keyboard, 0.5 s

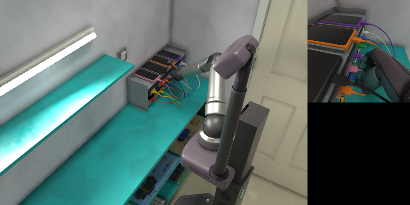R 136 1246 1748, -49 81 32, 58 2 82, 0, tips 15 37 103, 19 58 103, 7 44 73, -10 40 65, -21 39 59. Base. Camera 2165, 1 64 77, 100 -1 0

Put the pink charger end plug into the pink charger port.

> d25 r1 s10 i2 l1 z13 thumb 1 -4 0 index -1 1 0 middle -1 0 1 ring 0 0 1 B 1 0 0.2
